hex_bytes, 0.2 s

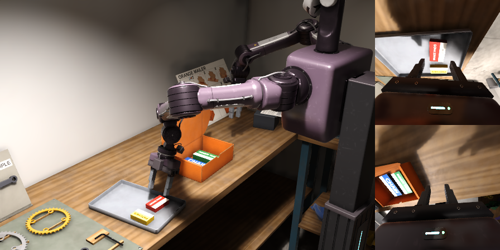R 222 764 1838, -8 99 -11, 77 14 63, 35. L -97 845 1336, -21 94 -27, 78 0 -63, 64. Base. Camera 1770, 0 41 91, 100 -1 0

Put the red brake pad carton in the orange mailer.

800800800800800800AE48287FF896800800800738800800800
